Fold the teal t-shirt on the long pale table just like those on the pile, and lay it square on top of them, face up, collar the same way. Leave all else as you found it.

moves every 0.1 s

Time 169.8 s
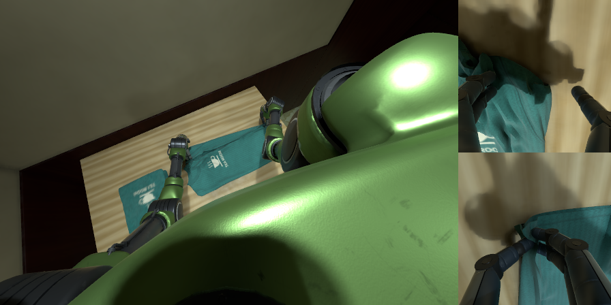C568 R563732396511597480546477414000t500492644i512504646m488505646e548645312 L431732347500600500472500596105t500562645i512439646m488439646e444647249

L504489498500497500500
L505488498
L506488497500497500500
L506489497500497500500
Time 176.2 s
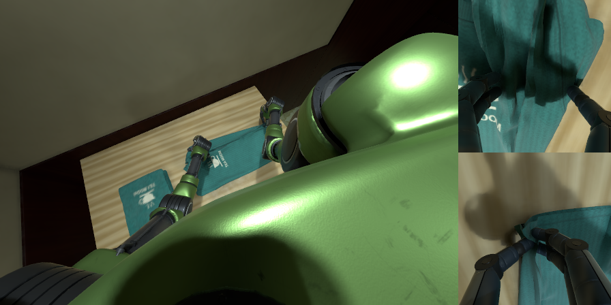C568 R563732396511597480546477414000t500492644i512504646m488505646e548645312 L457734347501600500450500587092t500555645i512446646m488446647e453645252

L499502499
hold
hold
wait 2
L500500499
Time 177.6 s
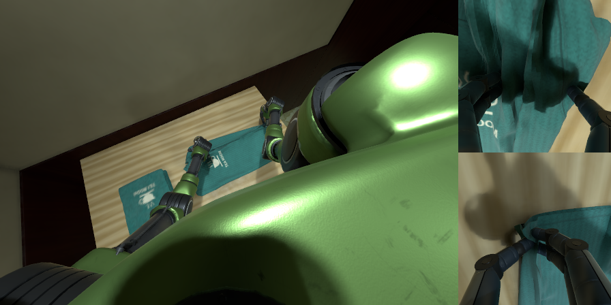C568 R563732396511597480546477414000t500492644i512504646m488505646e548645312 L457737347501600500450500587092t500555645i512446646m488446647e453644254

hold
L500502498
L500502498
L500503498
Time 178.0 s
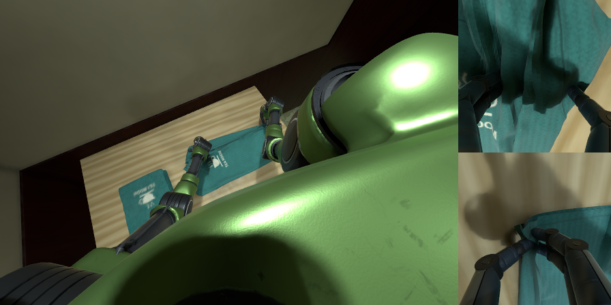C568 R563732396511597480546477414000t500492644i512504646m488505646e548645312 L457738347500600500450500587092t500555645i512446646m488446647e453644254

hold
hold
L500501499
hold
hold
L500502498t500501501
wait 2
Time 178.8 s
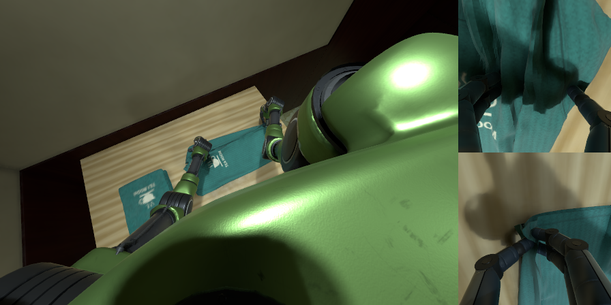C568 R563732396511597480546477414000t500492644i512504646m488505646e548645312 L457738347500600501450500587093t500555646i512446646m488445647e453644255

Lm500501499
hold
Lt500501500i500502501
Lt500497499i500506500m500506500
Li500505500m500507501
Lt500496500m500507501
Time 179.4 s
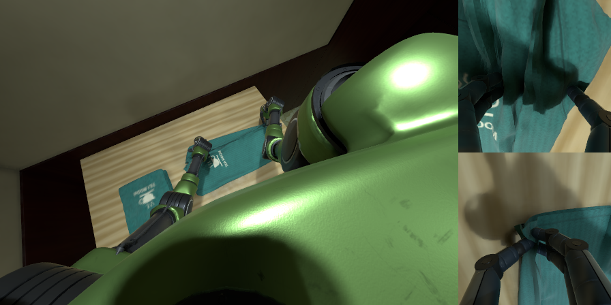C568 R563732396511597480546477414000t500492644i512504646m488505646e548645312 L457738347500600501450500587088t500554645i512448646m488450646e453644255

L499501498t500494500i500506500m500506500
Lt500494500m500506500
Lt500494500i500506500
Lt500494500i500506500m500506500
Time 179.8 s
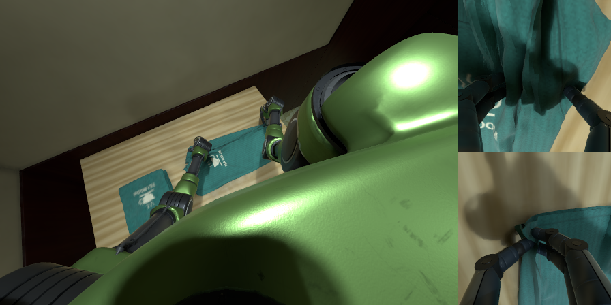C568 R563732396511597480546477414000t500492644i512504646m488505646e548645312 L457738347500600500450500587079t500550645i512453646m488455646e453644254

L500502498t500494500i500506500
Lt500494500i500506500m500506500
Lt500494501i500505501m500505501
Lt500494501i500505501m500505501
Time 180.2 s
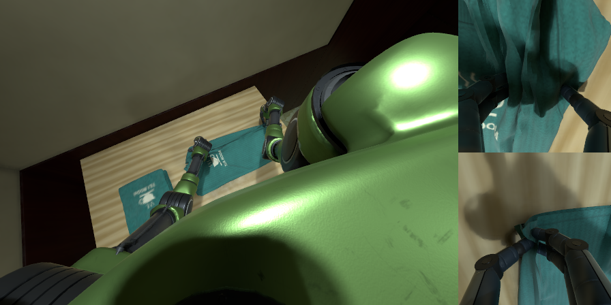C568 R563732396511597480546477414000t500492644i512504646m488505646e548645312 L457738347500600500450500587069t500545645i512458646m488459647e453644255

Lt500494500i500505500m500505500
Lt500495500i500505500m500505500
L499502498t500495500i500505500m500505500
Lt500495500i500505500m500505500
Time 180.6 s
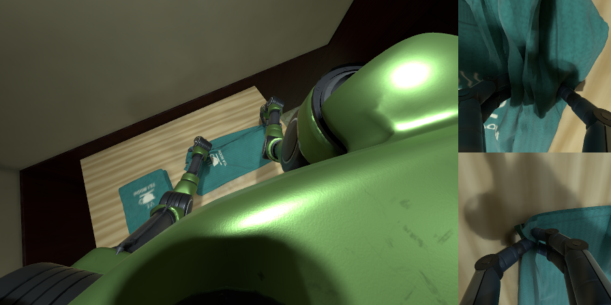C568 R563732396511597480546477414000t500492644i512504646m488505646e548645312 L457737347500600500450500587061t500541645i512463647m488462647e453644255

Lt500495500i500505500m500505500
Lt500495500i500505500m500505500
L499501497t500495500i500505500m500505500
Lt500495500i500505500m500505500
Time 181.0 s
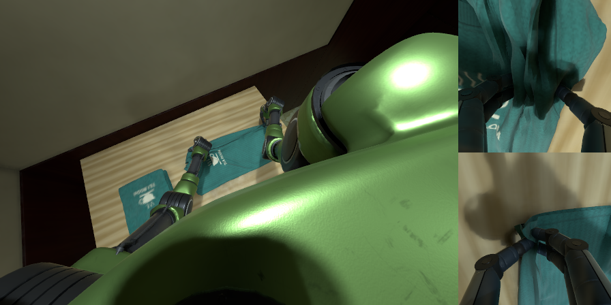C568 R563732396511597480546477414000t500492644i512504646m488505646e548645312 L457737347500600500450500587053t500536645i512467647m488466647e453644255

L500502497t500495500i500505500m500505500
Lt500495500i500505500m500505500
Li500505500m500505500
Lt500496501i500505500m500505500
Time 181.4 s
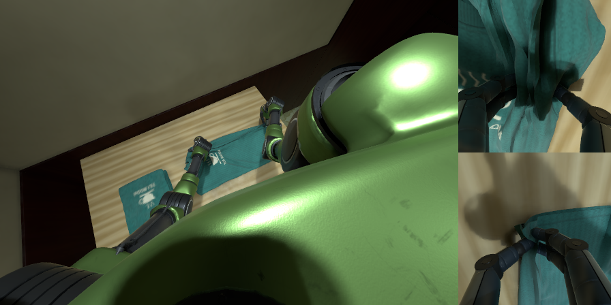C568 R563732396511597480546477414000t500492644i512504646m488505646e548645312 L457737347500600501450500587045t500533645i512471647m488470647e453644255

L499502498t500496501i500505500m500505500
Lt500496500i500505500m500505500
Lt500495500i500505500m500506500
Lt500494500i500505500m500506500
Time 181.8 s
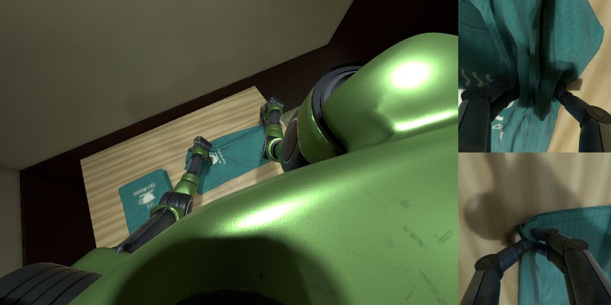C568 R563732396511597480546477414000t500492644i512504646m488505646e548645312 L457737348500600501450499587037t500530646i512476647m488475647e453644255

L500501497i500505500m500506500
Lt500495500i500506500m500506500
L500502497t500494500i500506500m500506500
Li500506500m500506500
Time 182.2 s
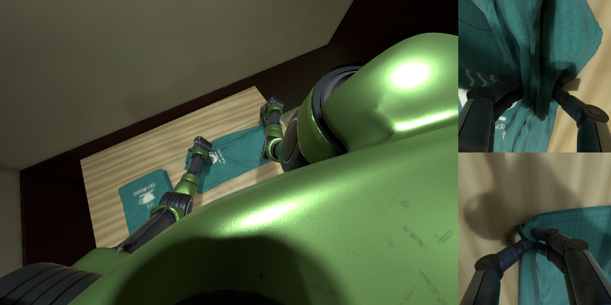C568 R563732396511597480546477414000t500492644i512504646m488505646e548645312 L457737347500600501450500587027t500525646i512481647m488480647e453644254

Lt500494500i500506500m500507500
Lt500494499i500506499m500507499
Lt500494500i500507499m500507499
Lt500494500i500507499m500507499
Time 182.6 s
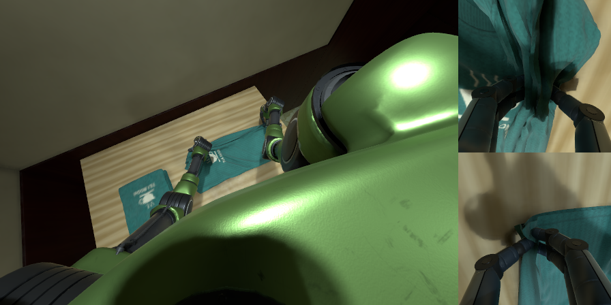C568 R563732396511597480546477414000t500492644i512504646m488505646e548645312 L457737347500600501450500587017t500520646i512486647m488486647e453644254

Lt500499500m500507499
L499502497t500501500i500506500
Li500506499m500507499
Li500506500
Li500507499m500507499
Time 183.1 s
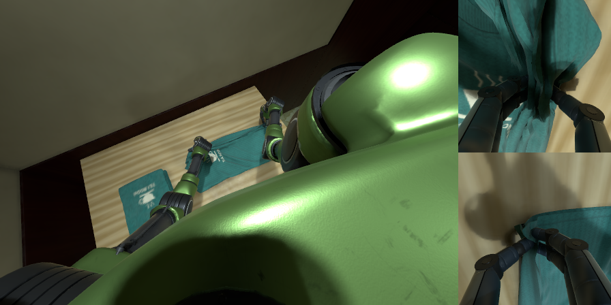C568 R563732396511597480546477414000t500492644i512504646m488505646e548645312 L457737347500600501450500587013t500521646i512491648m488491647e453644254

Li500507499m500507499
Li500507499m500507499
L499501499i500507499m500508499
Lt500497499i500504498m500504498
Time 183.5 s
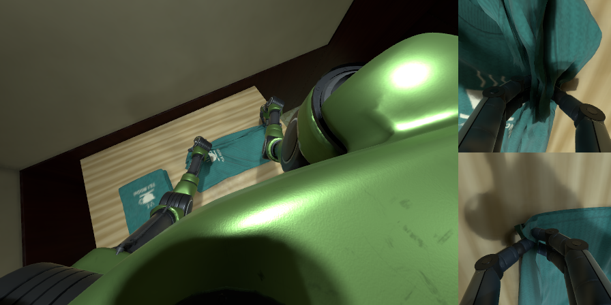C568 R563732396511597480546477414000t500492644i512504646m488505646e548645312 L457737347500600500450500587011t500522646i512495648m488494648e453644254

Lt500493498i500506497m500506497
L499502498t500489497i500508496m500508496
Lt500489497
hold
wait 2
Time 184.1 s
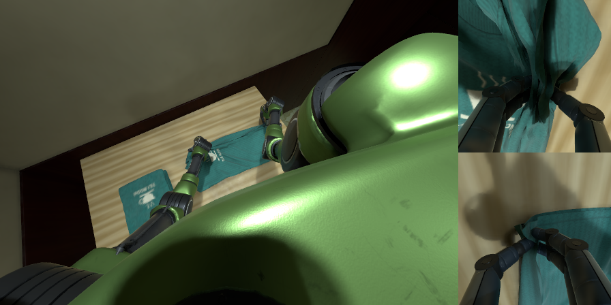C568 R563732396511597480546477414000t500492644i512504646m488505646e548645312 L457737347500600501450500587009t500520645i512495647m488494647e453644254

hold
L499502498
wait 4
R499498499 L499500497
R498497498 L498498496500500499500
L498496496501500498500
R497497497 L497494496501499497500
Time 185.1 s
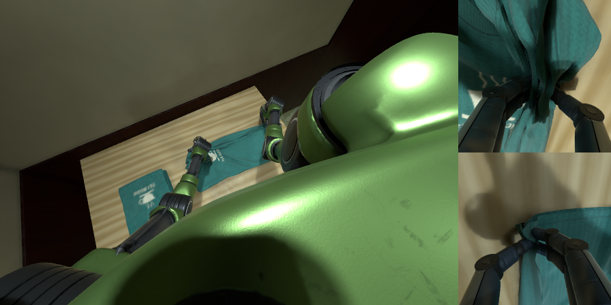C568 R562731396511597480546477414000t500492644i512504646m488505646e548645311 L457737347501600501450500587008t500520645i512495647m488494647e452645253

R497496497 L497493496502499496500
R496496496 L497492496502500496500
R496496496 L497491496503500495500
R496496496 L497491495503500495500
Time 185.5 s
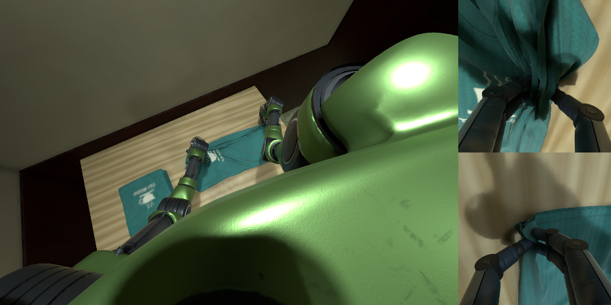C568 R561730395511597480546477414000t500492644i512504646m488505646e547645310 L456734346506600503450501587008t500520645i512495647m488494647e451647249

R496495496 L496490496503499494500
R496495496 L496490496503499494500
R495495496 L495489496504499493500
R495495496 L495489495505499493500
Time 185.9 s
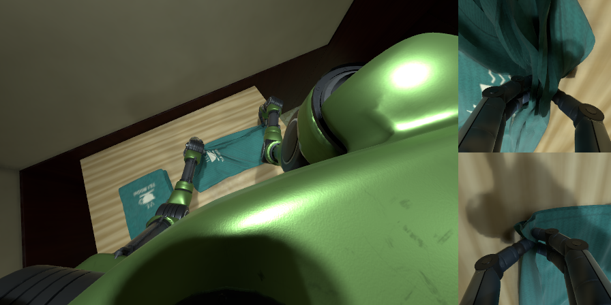C568 R560729394511597480546477414000t500492644i512504646m488505646e547646308 L455731345513599507449501586008t500520645i512495647m488494647e449648244

R494495496 L495488494505499493500
R494495495 L495488495505498493500
R494495495 L496488495505498492500
R494494495 L495488495505498492500
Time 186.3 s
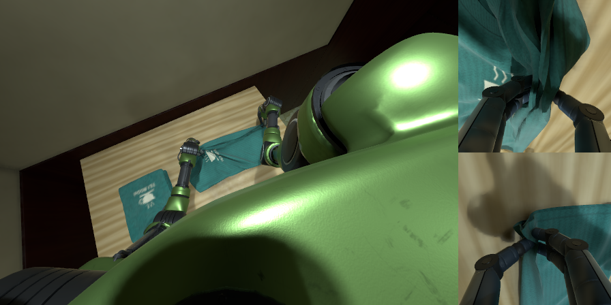C568 R558728393511597480546478414000t500492644i512504646m488505646e546647306 L454727344522597513448500585008t500520645i512495647m488494647e448650238

R494494495 L495488494505499492500
R494494495 L494489494505499492500
R493495495 L494489494505498492500
R493495495 L494489494505498493500
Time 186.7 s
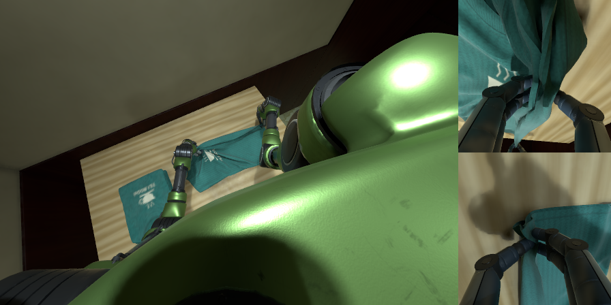C568 R556726392511597480546477414000t500492644i512504646m488505646e545647304 L452723342531593519446500584008t500520645i512495647m488494648e447651232

R493495495 L494490494504498493500
R493495495 L494491494504499493500
R493495495 L494491494505499493500
R493495494 L494491494505499493500
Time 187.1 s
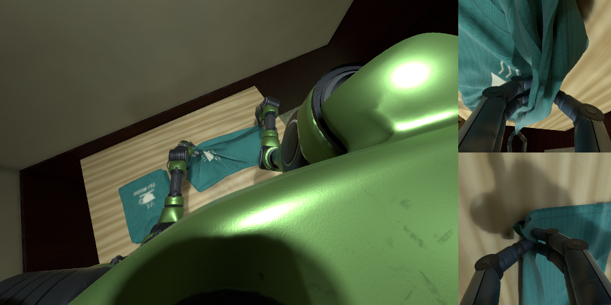C568 R553725391511597480546478414000t500492644i512504646m488505646e544648302 L451720341538589524445501583008t500520645i512495647m488494648e446651228

R493495494 L493491493505498493500
R492495494 L493491493504498493500
R492495494 L492491493505498494500
R492495494 L493491493505498494500
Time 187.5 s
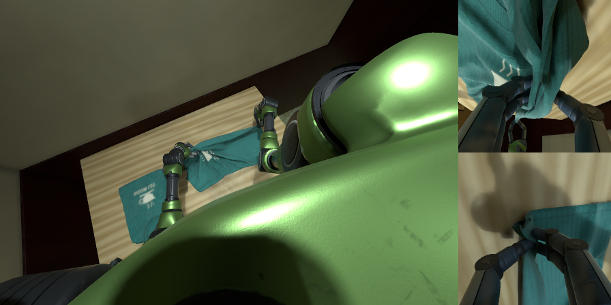C568 R551723389511597480546478414000t500492644i512504646m488505646e544649300 L449717339544585530443501582008t500520645i512495647m488494648e446652224

R492495493 L492492492505498494500
R491495493 L492492492504498493500
R491495494 L491493492504498493500
R491495494 L492492492505499493500
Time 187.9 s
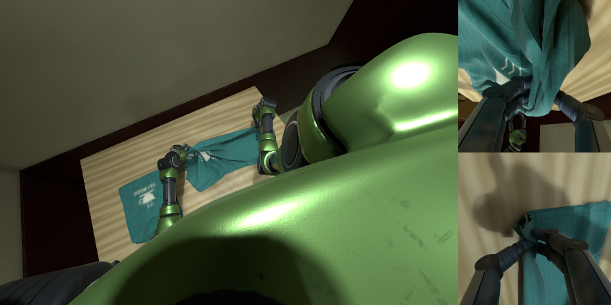C568 R548722387511597480546477414000t500492644i512504646m488505646e543649298 L446715337550579535441501581008t500520645i512495647m488494648e447652220

R491495494 L491492492505499494500
R491495493 L491492492505498494500
R491495493 L491493491504498494500
R491495493 L491493491505498494500
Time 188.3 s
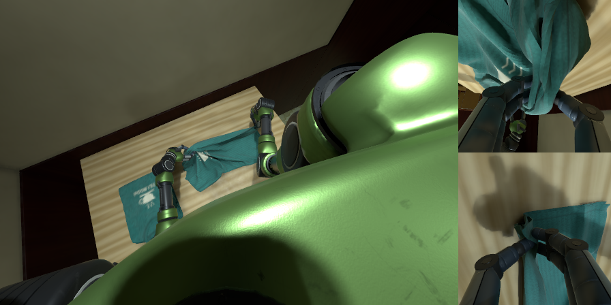C568 R545720385511597480546478414000t500492644i512504646m488505646e542650295 L443712334555573540440501580008t500520645i512495647m488494648e447652217

R490496493 L491493491505498494500
R491496493 L491494492505498494500
R493497494 L493495494
hold
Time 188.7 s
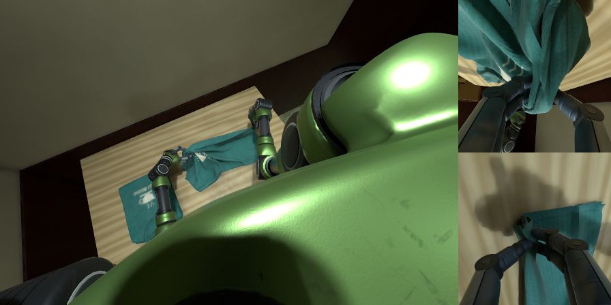C568 R542719383511597480546477414000t500492644i512504646m488505646e541650293 L440710332558567545438500579008t500520645i512495647m488494648e448652214

hold
hold
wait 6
Lt500488496i500510496m500511495
L500498499t500479491i500516492m500518491
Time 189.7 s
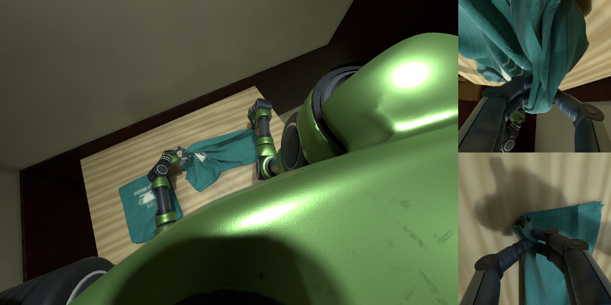C568 R542719383511597480546477414000t500492644i512504646m488505646e541650293 L440710332559567545438500579008t500520645i512496647m488494647e449652214

L501497500t500471485i500523487m500524486
L501496500t500471485
L501496500
L501496499
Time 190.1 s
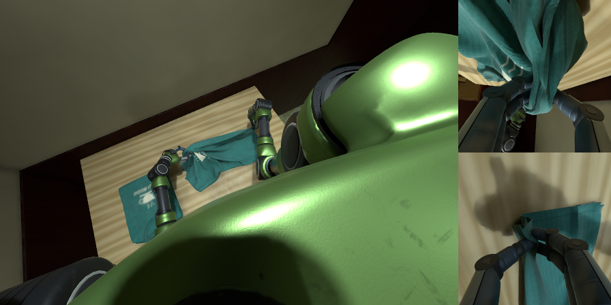C568 R542719383511597480546477414000t500492644i512504646m488505646e541650293 L441709332559567545438500579006t500519645i512496646m488496647e449652214

L501496499
L501495499
L501495500
L501495500
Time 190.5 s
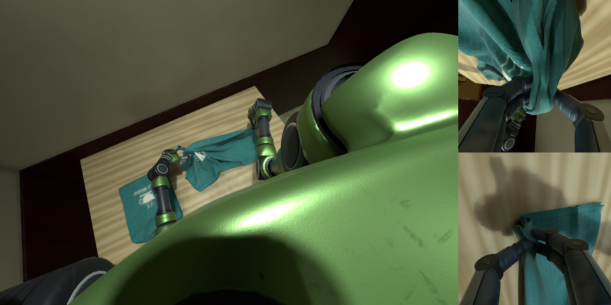C568 R542719383511597480546477414000t500492644i512504646m488505646e541650293 L441708333559567545438501579006t500519645i512496646m488496647e449652214

L501496500
L500495500
L501495499
L501495499
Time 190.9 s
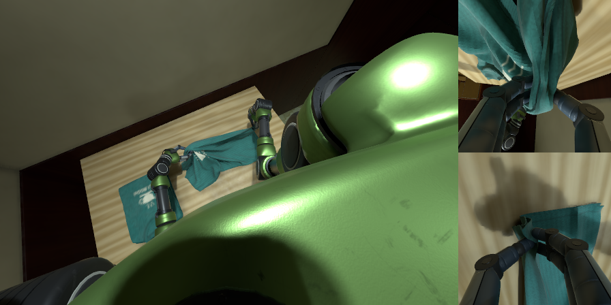C568 R542719383511597480546477414000t500492644i512504646m488505646e541650293 L441706333559567545438501579006t500519645i512496646m488496647e449652214

L501496499
L501496500
L501495500
L501495500
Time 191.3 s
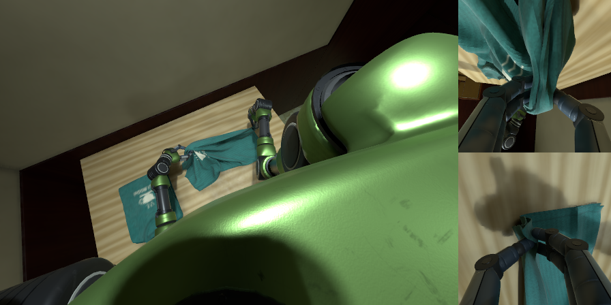C568 R542719383511597480546477414000t500492644i512504646m488505646e541650293 L442706333559567545438501579006t500519645i512496646m488496647e449652214

L501495500
L501495499
L501495499
L501495499
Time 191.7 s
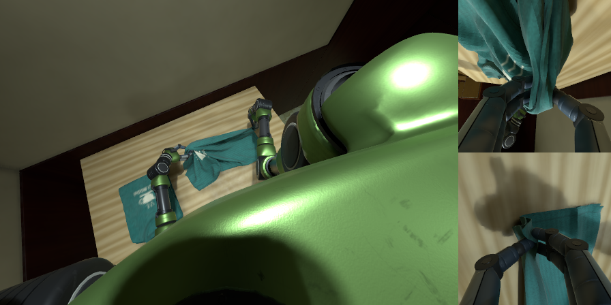C568 R542719383511597480546477414000t500492644i512504646m488505646e541650293 L442704333559567545438501579006t500519645i512496647m488496646e449652214

L501495500
L501495500
L501494500
L501494500
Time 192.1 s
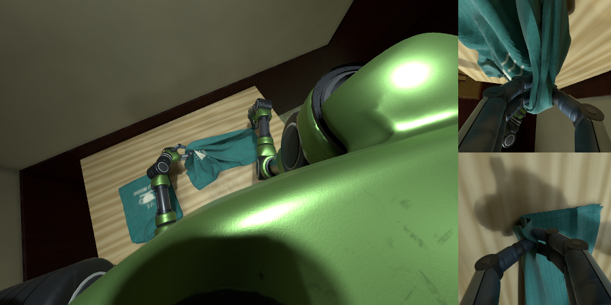C568 R542719383511597480546477414000t500492644i512504646m488505646e542650293 L443703334559567545438501579006t500519645i512496647m488496646e449652214

L501494500
L501494500
L501494500
L502494500
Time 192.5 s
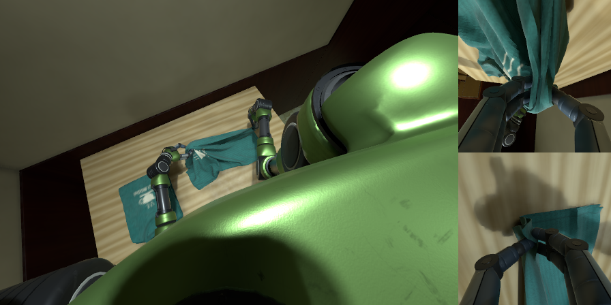C568 R542719383511597480546477414000t500492644i512504646m488505646e542650293 L443702334559567545438501579006t500519645i512496647m488496646e449652214

L502494500
L501494499
R501499499 L501494499
L501493500
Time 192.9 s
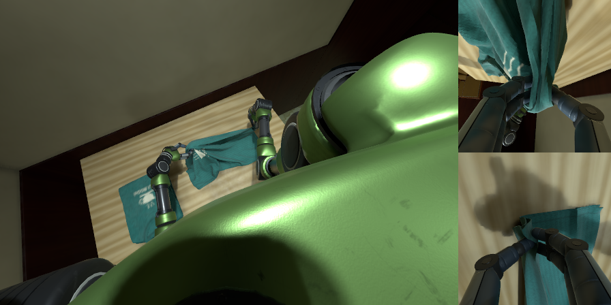C568 R542719383511597480546477414000t500492644i512504646m488505646e542650293 L444701334559567545438501579006t500519645i512496647m488496646e449652213

L502493500
L502493500
L502493500
hold
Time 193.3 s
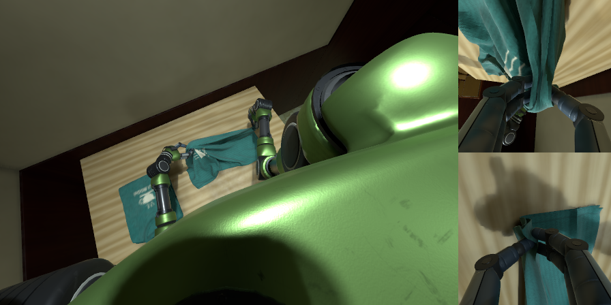C568 R542719383511597480546477414000t500492644i512504646m488505646e542650293 L444701334559567545438501579006t500519645i512496647m488496646e449652213

hold
hold
hold
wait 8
L501494500
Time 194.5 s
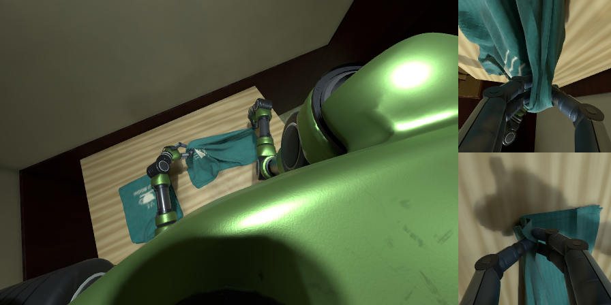C568 R542719383511597480546477414000t500492644i512504646m488505646e542650293 L444701334559567545438501579006t500519645i512496647m488496646e449652213

L501493500
L501492501
L502491501
L502491501
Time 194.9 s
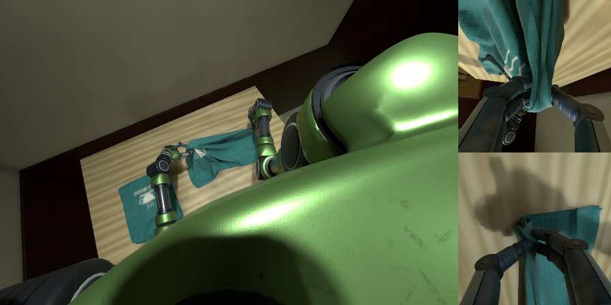C568 R542719383511597480546477414000t500492644i512504646m488505646e542650293 L445700334559567545438501579006t500519645i512496647m488496646e449652213

L502491501
L502491501
L502490501
L502490501
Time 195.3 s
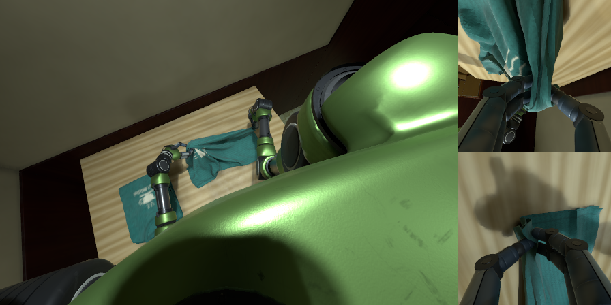C568 R542719383511597480546477414000t500492644i512504646m488505646e542650293 L445699334559567545438501579006t500519645i512496647m488496646e449652213

L502489501
L502489501
L503489502
L503488502
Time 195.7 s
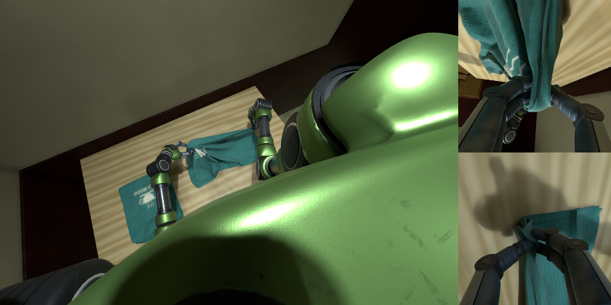C568 R542719383511597480546477414000t500492644i512504646m488505646e542650293 L445698334559568545438502579006t500519645i512496647m488496646e449652213

L503488502
L502488502
L502488502
L502487502
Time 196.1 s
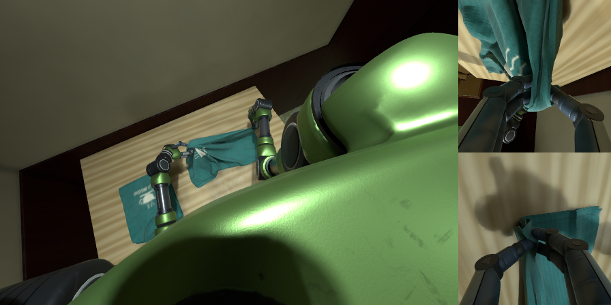C568 R542719383511597480546477414000t500492644i512504646m488505646e542650292 L446697334559568545438502579006t500519645i512495647m488496646e449652213

L503487502
L503486503
L503486503i500524486
hold
